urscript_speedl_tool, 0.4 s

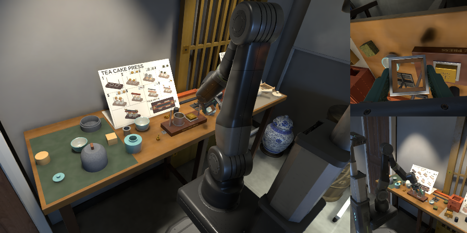R 219 552 904, 14 87 48, -81 38 -45, 54. Base. Camera 1472, 4 56 83, 100 -7 0

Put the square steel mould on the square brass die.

speedl(in_tool([-0.020, 0.052, 0.003, 0.05, 0.30, -1.69]), a=5)
rq_move(154)
set_base([0.000, 0.000, 0.000])
